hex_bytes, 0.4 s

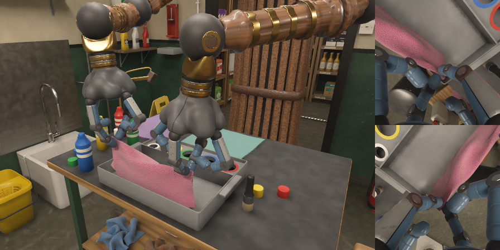R -181 278 611, 10 99 -7, -56 0 -83, 1, tips 0 1 172, 34 0 132, 1 21 181, -34 0 132. L -3 305 498, -10 99 7, 56 0 83, 0, tips 0 16 182, 35 0 132, 0 -3 172, -34 0 132. Base. Camera 428, 0 37 93, 100 0 0

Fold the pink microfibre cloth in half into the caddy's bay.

7F782481C800800800FFF8008008008008008008008008008008008007F475B85A800800800FFF800800800800800800800800800800800800800800800
